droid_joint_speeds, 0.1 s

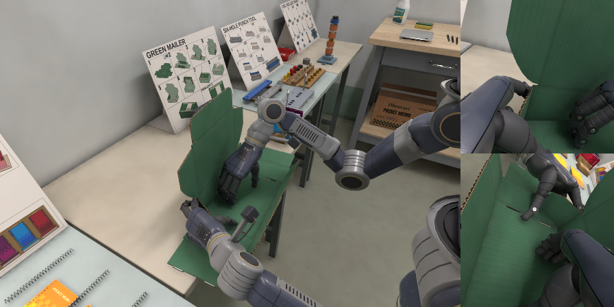R joints 10 40 -26 85 49 -96 -46, 503 -40 816, 1 0 -100, 24 97 0, 79, tips 15 -1 124, 21 94 125, 4 93 125, -13 95 122, -28 95 107. L joints 13 3 -9 103 52 -47 7, 528 74 831, 30 -81 -51, -95 -19 -26, 96, tips 11 15 120, 22 -100 126, 6 -106 125, -10 -40 66, -21 -39 60. Torso joints 474. Base. Camera 211 514 1402, 42 -69 -59, -86 -52 0

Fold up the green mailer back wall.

[0.00, 0.00, 0.00, -0.01, 0.00, 0.00, 0.00, 0.16, 0.000, 0.000, 0.000, 0.000, 0.000, 0.000, 0.000, 0.000, 0.000, 0.000, 0.000, 0.000, 0.000, 0.000, 0.000, 0.03, -0.08, 0.03, -0.14, 0.36, 0.10, -0.29, 0.00, 0.000, 0.000, 0.000, 0.000, 0.000, 0.000, 0.000, 0.000, 0.000, 0.000, 0.000, 0.000, 0.000, 0.000, 0.000, 0.000, 0.000, 0.000, 0.00]
